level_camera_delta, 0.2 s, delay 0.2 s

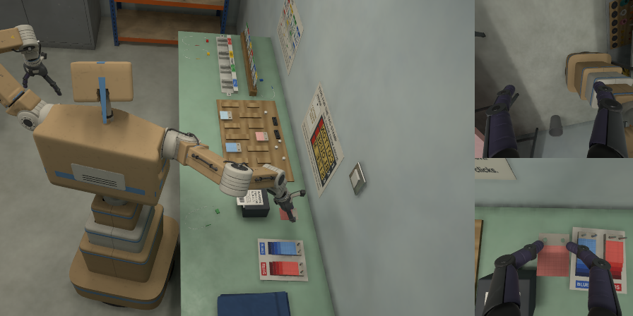R 439 1387 810, 50 86 4, 7 0 -100, 37, tips 0 -25 146, 0 28 147. L -659 1294 1271, 0 100 0, 99 0 -16, 126, tips 0 75 146, 0 -74 147. Base. Camera 1528, 12 79 60, 99 -15 0

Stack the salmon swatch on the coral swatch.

R519500402499502500485t500529487i500459480 L500500500500500500500
